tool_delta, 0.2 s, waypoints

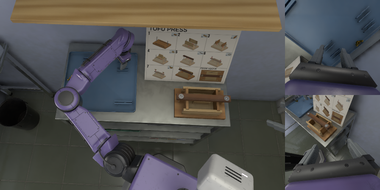R 540 840 226, -56 64 53, 69 0 72, 94. L -123 964 532, -19 98 1, -59 -12 80, 54. Base. Camera 1048, -1 94 35, 100 1 0

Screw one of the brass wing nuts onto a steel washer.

R500500500 L507526509504498478500 B500500500
